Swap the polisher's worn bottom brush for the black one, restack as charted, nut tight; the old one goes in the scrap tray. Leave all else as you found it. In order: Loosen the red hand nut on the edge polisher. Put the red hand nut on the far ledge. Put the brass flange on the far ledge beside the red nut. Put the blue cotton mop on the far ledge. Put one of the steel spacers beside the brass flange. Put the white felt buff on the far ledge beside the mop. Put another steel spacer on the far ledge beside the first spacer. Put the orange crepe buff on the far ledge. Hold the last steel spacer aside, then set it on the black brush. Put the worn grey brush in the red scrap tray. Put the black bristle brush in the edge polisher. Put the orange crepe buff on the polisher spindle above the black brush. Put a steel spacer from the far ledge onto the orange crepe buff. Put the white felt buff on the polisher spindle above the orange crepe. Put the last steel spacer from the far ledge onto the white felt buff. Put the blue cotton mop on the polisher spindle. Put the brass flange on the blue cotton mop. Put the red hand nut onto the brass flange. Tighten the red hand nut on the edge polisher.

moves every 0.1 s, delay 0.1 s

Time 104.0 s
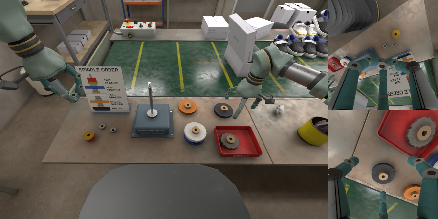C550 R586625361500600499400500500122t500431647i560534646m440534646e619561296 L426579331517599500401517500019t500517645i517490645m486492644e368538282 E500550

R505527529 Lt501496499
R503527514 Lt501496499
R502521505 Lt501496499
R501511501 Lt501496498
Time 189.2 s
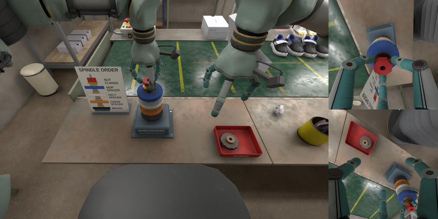C550 R540571321500600500400500499113t500435647i556532647m444532647e605534307 L485582351500600500540500408044t500529645i526484646m474484646e424517316 E500550

L499499499500428500500t500503501i502499500
L499499499500429500500i502500500m498499501
L499499498500428500500
L499499498500428500500t500501500
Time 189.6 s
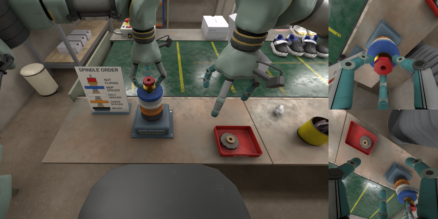C550 R540572321500600500400500499113t500435647i556532647m444532647e605534307 L485582351500600499596500472049t500532646i528484646m472484647e423519317 E500550

L499499498500428500500m499500500
L500499499500429500500
L500499499500429500500
L500499499500428500500
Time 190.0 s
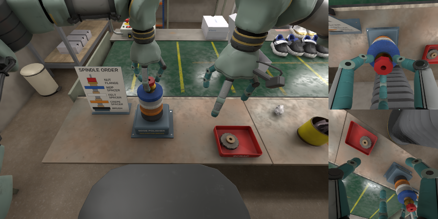C550 R540572321500600500400500499113t500435647i556532647m444532647e605534307 L485582351500600499583500555050t500533646i529484646m471483647e423521318 E500550

L499499498500428500500
L499499498500428500500
L499498499500428500500
L499499499500428500500
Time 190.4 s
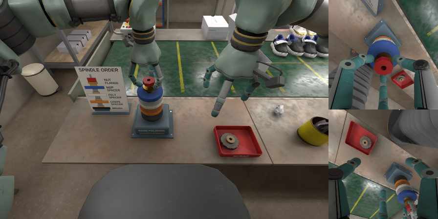C550 R540572321500600500400500499113t500435647i556532647m444532647e605534307 L485582351501600500511500599050t500533646i529484646m471483647e422523318 E500550

L499499499500428500500
L499499499500429500500e501514504
L500499498500429500500
L500499498500428500500
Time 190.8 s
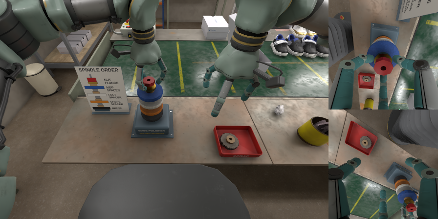C550 R540571321500600500400500499113t500435647i556532647m444532647e605534307 L485582351500600500431500573050t500533646i529484646m471483647e422526319 E500550

L500498499500428500500
L499499499500428500500
L499499499500429500500
L499499498500432499500
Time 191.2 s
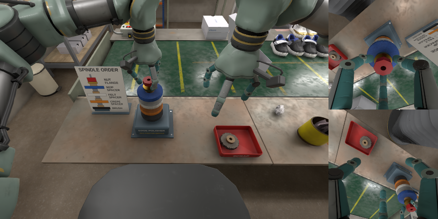C550 R540571321500600500400500499113t500435647i556532647m444532647e605534307 L485581351500600500400500494050t500533646i529484646m471483647e422530320 E500550

L500499498500453499500
L499499499500475500500
hold
hold
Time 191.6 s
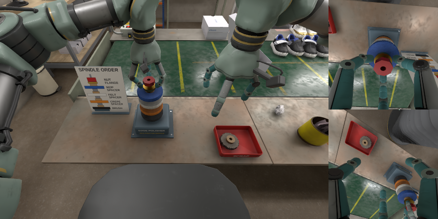C550 R540571321500600500400500499113t500435647i556532647m444532647e605534307 L485582351500600500417500444050t500533646i529484646m471483647e422533321 E500550

hold
L499497499500501500500t500497500i497501500m504502500
L499496499500502500500t500493500i494503500m507504500
L499496499500504500500t500492498i490506497m511506496
L500498499500510500500t500499500i499501500m502501500
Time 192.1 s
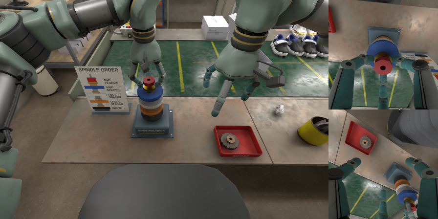C550 R540571321500600500400500499113t500435647i556532647m444532647e605534307 L485581351500600500417500445045t500530646i527485646m474485647e422533321 E500550

L500499499500529500500t500495498i493504497m508504497
L499498499500550500500t500482493i477513489m523513489
L499498499500565500500t500470485i465521477m536520476
L499498499500570500500t500468483i463522473m538521472
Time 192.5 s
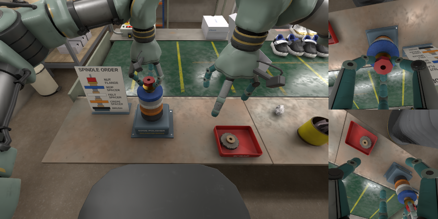C550 R540571321500600500400500499113t500435647i556532647m444532647e605534307 L485581351500600500404500472038t500527646i524486646m477487646e422531320 E500550

L499498499500571500500
L499498498500571499500t500470483
L499498498500571500500
L499498498500571500500
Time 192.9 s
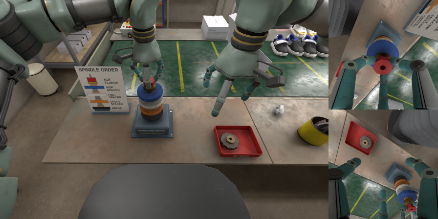C550 R540571321500600500400500499113t500435647i556532647m444532647e605534307 L485581351500600500416500554036t500525645i523486645m478487646e422527319 E500550

L499498498500572500500
L499498498500572500500
L499498498500572500500
L499498498500571500500
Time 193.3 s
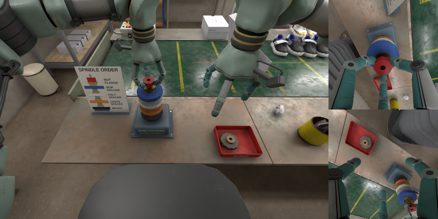C550 R540571321500600500400500499113t500435647i556532647m444532647e605534307 L485581351500600500486500599036t500525645i523486645m477487646e422523318 E500550

L499498498500571500500
L499498498501571500500
L498498499501572500500
L498498499500572500500
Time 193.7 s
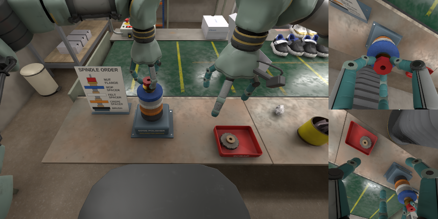C550 R540571321500600500400500499113t500435647i556532647m444532647e605534307 L485581351500600500566500575036t500525645i523486645m478487646e423520317 E500550

L498498499500571500500
L499498499500571500500
L498498499500571499500i465523474m538520472
L499498499500572500500
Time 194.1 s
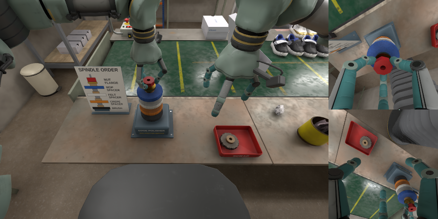C550 R540571321500600500400500499113t500435647i556532647m444532647e605534307 L485581351500600500600500498036t500525645i522486645m477488646e423518317 E500550

L499498499501572500500
L499498499501572500500
L499498500500571499500
L499498500500571500500
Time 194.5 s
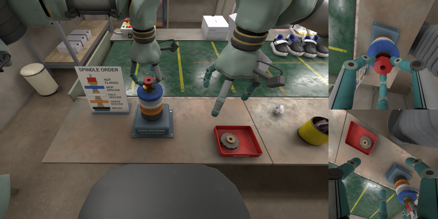C550 R540571321500600500400500499113t500435647i556532647m444532647e605534307 L485581351500600500563500422036t500525645i523487645m478487646e424516316 E500550

L499498500500571500500
L499497499501568500500
L500497499500548500500
hold
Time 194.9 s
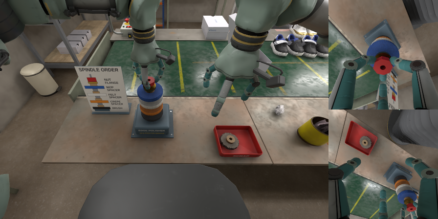C550 R540571321500600500400500499113t500435647i556532647m444532647e605534307 L485582351500600500483500402036t500525645i523487645m478487646e424515316 E500550

hold
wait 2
Lt500477488i471517482m530517481
L500497499500499500500t500492497i489507496m511506496
L500497499500497500500t500501500i501500500m499500500
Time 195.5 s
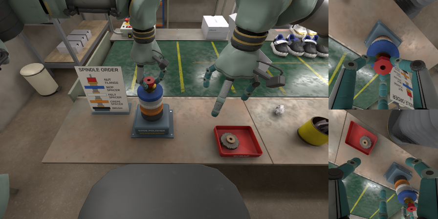C550 R540571321500600500400500499113t500435647i556532647m444532647e605534307 L485582351500600500462500407036t500526645i523487645m478487646e425515315 E500550

L500498499500490500500t500502500i501499500m498499500
L500498498500471500500t500502500i502498500m498498500
L499499498500450500500t500502500i502498500m498499500e499507503
L499499498500436500500m498499500
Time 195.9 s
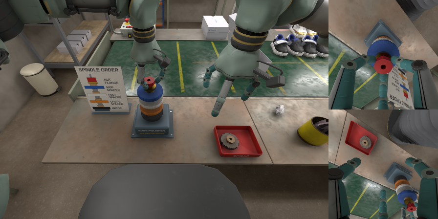C550 R540571321500600500400500499113t500435647i556532647m444532647e605534307 L485581351500600500475500403042t500529646i525486646m476485646e425515316 E500550

L499500499500431500500
L499500499500430500500m498499500
L499499499500430500500t500502500i501499500m498499500
L499499498500429500500m498499500
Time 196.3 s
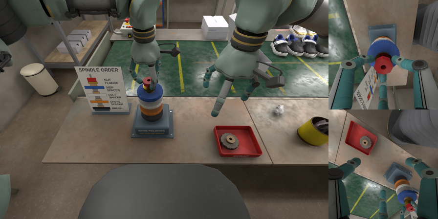C550 R540571321500600500400500499113t500435647i556532647m444532647e605534307 L485581351500600500552500414045t500530646i527485646m474484646e424517316 E500550

L499499498500429500500m498499500
L499499498500429500500t500502501i501499501
L499498499500430500500
L499499499500430500500
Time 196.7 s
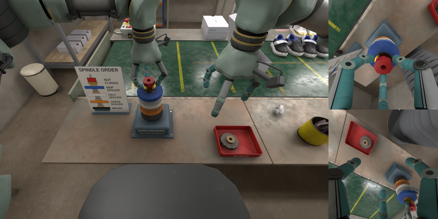C550 R540571321500600500400500499113t500435647i556532647m444532647e605534307 L485581351500600500599500483049t500532646i528484646m472483646e423518317 E500550

L499499499500429500500
L500499499500429500500e500511504
L500499498500429500500
L499499498500429500500
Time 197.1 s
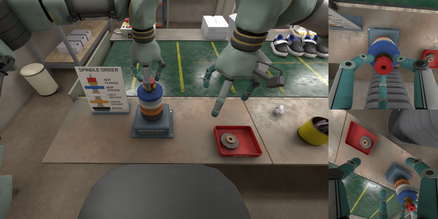C550 R540571321500600500400500499113t500435647i556532647m444532647e605534307 L485581351500600500577500564051t500534647i529483647m471483646e423520317 E500550

L499499498500429500500
L499498499500430500500
L500499499500430500500
L500499499500429500500
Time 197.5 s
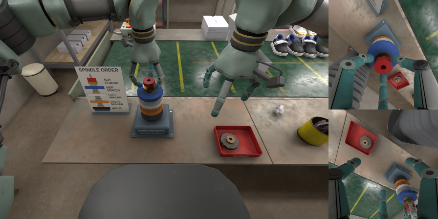C550 R540572321500600500400500499113t500435647i556532647m444532647e605534307 L485581351501600500502500600051t500534647i529483647m471483646e422523318 E500550

L500499499500429500500
L499499498499429500500
L499499499500430500500
L499499499500430500500e501515504
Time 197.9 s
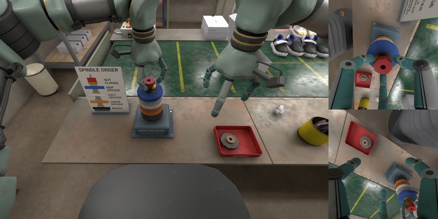C550 R540572321500600500400500499113t500435647i556532647m444532647e605534307 L485581351500600500426500567051t500534647i529483647m471483646e422526319 E500550

L499498499500429500500
L499499498500429500500
L499499498500433500500
L500499498500453500500
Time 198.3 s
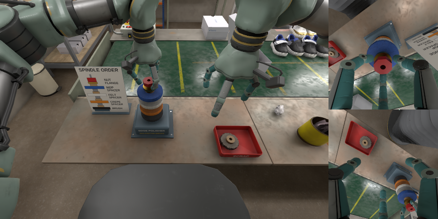C550 R540572321500600500400500499113t500435647i556532647m444532647e605534307 L485581351500600500401500488051t500534647i529483647m471483646e422531320 E500550

L500499499
hold
hold
hold
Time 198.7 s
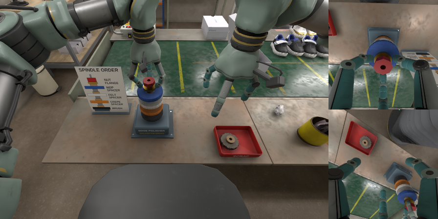C550 R540572321500600500400500499113t500435647i556532647m444532647e605534307 L485582351500600500414500449051t500534647i529483647m471483646e422533321 E500550

Lt500491500i495503500m507504500
L499499499500501500500t500489500m509506500
L499499499500504500500t500494500i495503500m505503501
L499499499500510500500t500500499i495503499m500501500
L499499499500529500500t500486495i484510493m515509493
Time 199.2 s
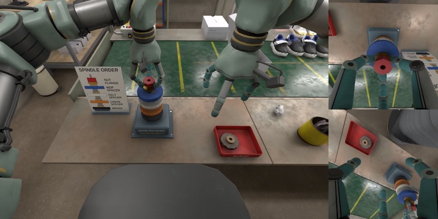C550 R540571321500600500400500499113t500435647i556532647m444532647e605534307 L485582351500600500413500450041t500528648i526485647m476486647e422533321 E500550

L499499499500549500500t500473487i470518481m530517481
L499499499500564500500t500471486i468520479m533518479
L499498499500569499500t500475488i471519482m530515482
L499498499500571499500t500476489i472519483
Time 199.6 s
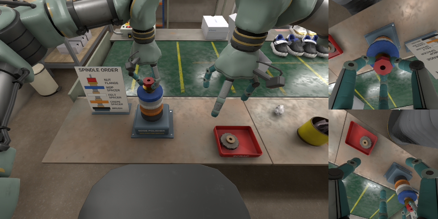C550 R540572321500600500400500499113t500435647i556532647m444532647e605534307 L485582351500600500400500497037t500525646i523485646m477488646e422530320 E500550

L499498499500571500500
L499498498501571500500i472520483
L499498498501570500500
L499498498500570500500t500474487i469522479m534517479
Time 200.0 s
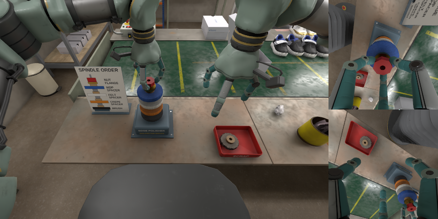C550 R540572321500600500400500499113t500435647i556532647m444532647e605534307 L485582351500600500432500574037t500525646i523485646m477487646e422526319 E500550

L499498498500571500500t500475488i471521481m532516481
L499498498500571500500t500472485i468523477m536518477
L498498498500571499500t500469483i465525473m539520473
L498498499500571500500t500468481i463526471m540520470
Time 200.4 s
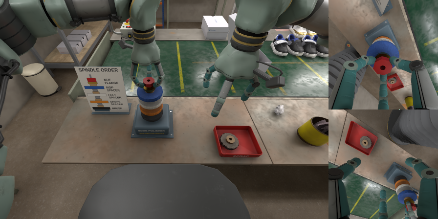C550 R540572321500600500400500499113t500435647i556532647m444532647e605534307 L485582351500600500511500599037t500525646i523485646m477487646e422523318 E500550

L498498499500571500500m540520471
L498498499500571500500
L498498499500570500500
L498498499501570499500
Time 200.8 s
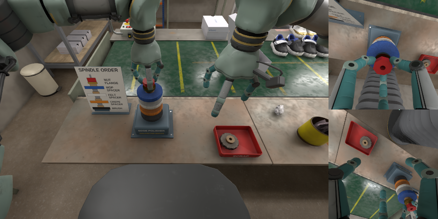C550 R540572321500600500400500499113t500435647i556532647m444532647e605534307 L485582351500600499583500556036t500525646i523485646m477487646e423520317 E500550

L498498499501571499500
L498498500501571500500
L498498500500571500500
L498498500500571500500
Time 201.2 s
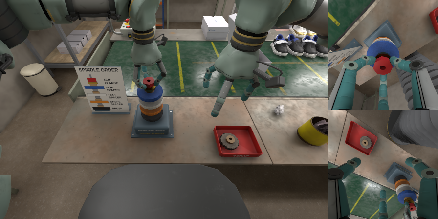C550 R540572321500600500400500499113t500435647i556532647m444532647e605534307 L485582351500600500597500474036t500525646i523486646m477487646e423518317 E500550

L498498500500571500500
L498498500501571500500
L499498500501571499500
L499498500501570499500
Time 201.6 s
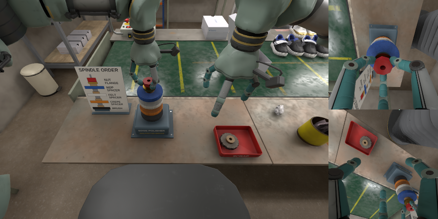C550 R540572321500600500400500499113t500435647i556532647m444532647e605534307 L485582351500600499544500410036t500525646i523486646m477487646e424516316 E500550

L499498500500566500500
L499497500500547500500
L500497500500525500500
hold
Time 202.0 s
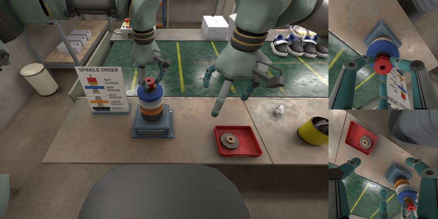C550 R540572321500600500400500499113t500435647i556532647m444532647e605534307 L485582351500600499468499405036t500525646i523486646m478487646e424515316 E500550

hold
hold
L500497500501499500500t500475488i470520481m532515481
L500497500501498500500t500491497i489508496m512506496
L500497500501496500500t500501500i501500500m499500500
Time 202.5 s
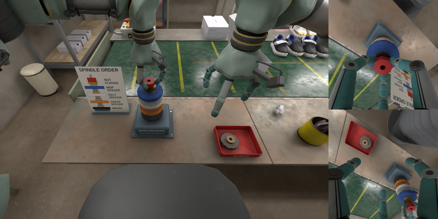C550 R540571321500600500400500499113t500435647i556532647m444532647e605534307 L485582351500600499461499408036t500525646i523486646m478487646e424515316 E500550

L500498499500490500500t500502500i501499500m498499500
L499498499500471500500t500502499i502498499m498498499
L499499499500450500500t500502499i502498499m497498499
L499499499500436500500t500504500i503498500m496498500e499508503
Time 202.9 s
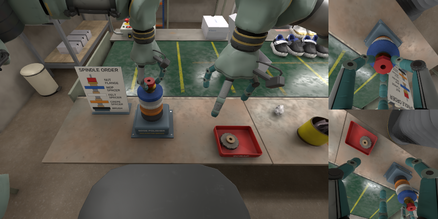C550 R540572321500600500400500499113t500435647i556532647m444532647e605534307 L485582351500600500474500403043t500529647i526485647m475486646e424515316 E500550

L500499498500432500500t500504500
L500499498500431500500
L499499498500430500500t500501500
L499499498500430500500
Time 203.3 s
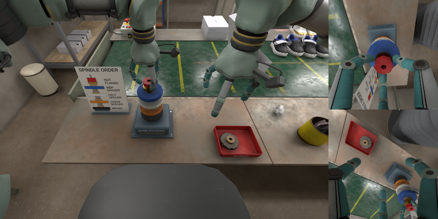C550 R540572321500600500400500499113t500435647i556532647m444532647e605534307 L485582351500600500550500414050t500533646i528483647m472484646e424517316 E500550

L499499498500430500500
L499499499500430500500
L500499499500430500500
L500499499500430500500
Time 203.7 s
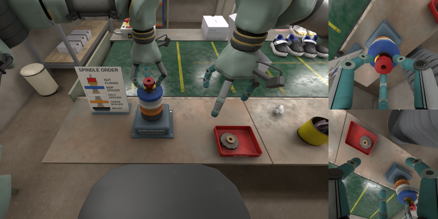C550 R540572321500600500400500499113t500435647i556532647m444532647e605534307 L485582351500600500598500481050t500534646i529483647m472484646e423518317 E500550

L499499498500430500500
L499499499500430500500
L499498498500430500500
L499499499500430500500
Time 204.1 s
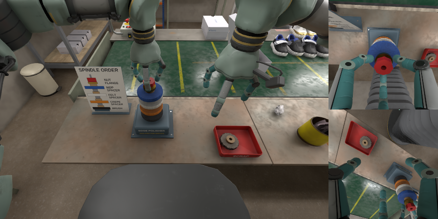C550 R540572321500600500400500499113t500435647i556532647m444532647e605534307 L485582351500600500579500561050t500534646i529483647m472484646e423520317 E500550

L499499499500430500500e500512504
L500499499500430500500
L499499498500430500500
L499499498500430500500
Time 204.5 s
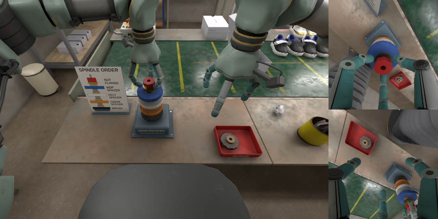C550 R540572321500600500400500499113t500435647i556532647m444532647e605534307 L485582351500600500506500600050t500534646i529483647m472484646e422523318 E500550

L499499498500430500500
L500499499500430500500
L500499499500430500500
L500499499499430500500
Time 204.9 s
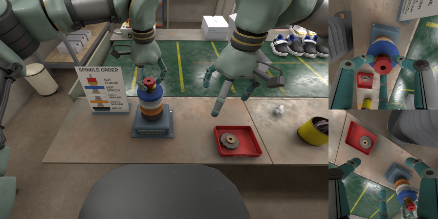C550 R540571321500600500400500499113t500435647i556532647m444532647e605534307 L485582351500600500429500570050t500534646i529483647m472484646e422526319 E500550

L499498499500430500500
L499499499500430500500
L499499498500434500500
L499499499500454500500
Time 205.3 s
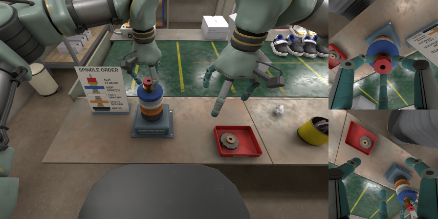C550 R540571321500600500400500499113t500435647i556532647m444532647e605534307 L485582351500600500400500493050t500534646i529483647m472484646e422530320 E500550

L499499499500476500500
hold
hold
hold
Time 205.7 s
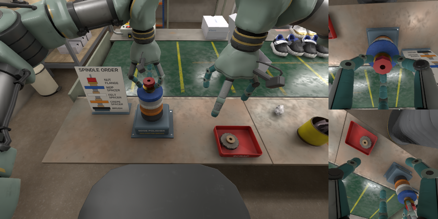C550 R540571321500600500400500499113t500435647i556532647m444532647e605534307 L485582351500600500411500453050t500534646i529483647m472484646e422532320 E500550

L500499498500501500500t500497500i497502500m503501500
L500499498500502500500t500489500i491505500m508505500
L500499498500504500500t500492498i490506496m510506497
L500498498500510500500t500499500i498501500m501501500
L500498499500529500500t500493498i490506496m509505497
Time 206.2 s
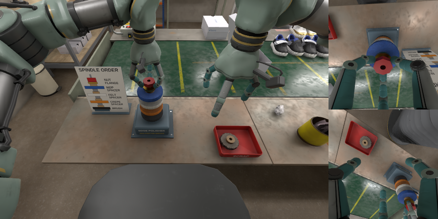C550 R540571321500600500400500499113t500435647i556532647m444532647e605534307 L485582351500600500411500455039t500527646i524486647m476487646e422532321 E500550

L499498499500549500500t500479492i475515488m524513488
L499499499500563500500t500468483i464523474m537520475
L499499499500568499500t500467481i462524471m538520472
L499498499500570499500t500468482e501494499
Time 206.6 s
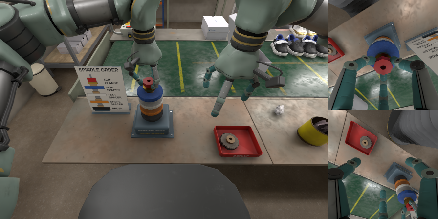C550 R540571321500600500400500499113t500435647i556532647m444532647e605534307 L485582351500600500400500502036t500526646i522486646m477488646e422529320 E500550

L499498499500570499500
L500498498501570500500
L500498498501570500500t500469483
L499498498501570500500
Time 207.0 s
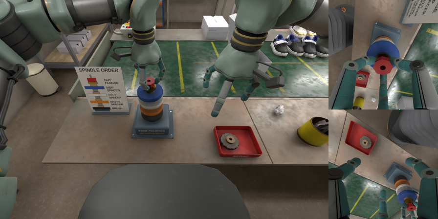C550 R540572321500600500400500499113t500435647i556532647m444532647e605534307 L485582351500600499435501576036t500525645i522486646m478487645e422527319 E500550

L499498498500570500500
L499498498500570500500
L499498499500570500500
L499498499500570500500
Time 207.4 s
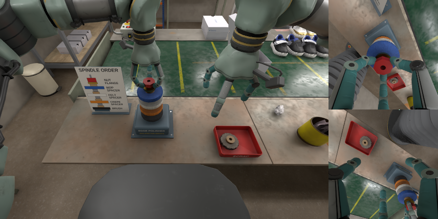C550 R540572321500600500400500499113t500435647i556532647m444532647e605534307 L485582351500600500515500599036t500525646i522486646m477488645e423523318 E500550

L499498499501570499500
L499498499501570499500i464525472m538520472
L499498499500570499500
L499498499500570500500
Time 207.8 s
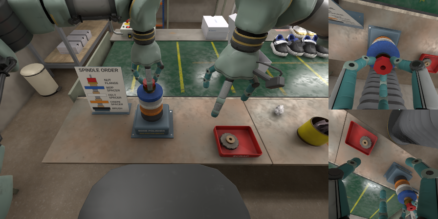C550 R540572321500600500400500499113t500435647i556532647m444532647e605534307 L485583351500600500584500554036t500525646i522486646m477487646e423520318 E500550

L499498499500570500500
L499498499501570500500
L499498499501570500500
L499498499500570500500
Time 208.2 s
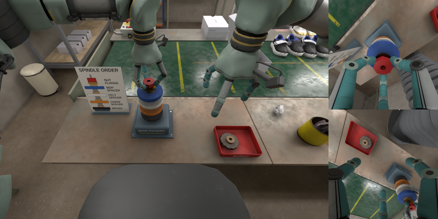C550 R540572321500600500400500499113t500435647i556532647m444532647e605534307 L485583351500600500596500473036t500525646i522486646m478487645e424518317 E500550

L499498499500570500500
L499498499500570500500
L499498499500570499500
L499498499500570500500
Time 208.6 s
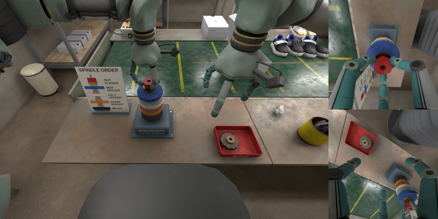C550 R540572321500600500400500499113t500435647i556532647m444532647e605534307 L485583351500600500543500410035t500525646i522486646m478487645e424516316 E500550

L500498499500566500500
L500498499500546500500
L500498499500524500500
hold
